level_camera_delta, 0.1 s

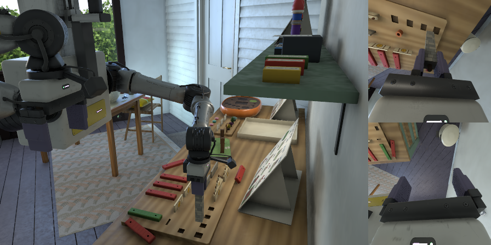R -229 189 487, 0 100 0, -27 0 -96, 94. L 37 510 796, 0 100 0, -30 0 -95, 23. Base. Camera 690, -1 34 94, 100 2 0

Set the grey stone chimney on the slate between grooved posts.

R500500500 L508494549500487500477 B500500500
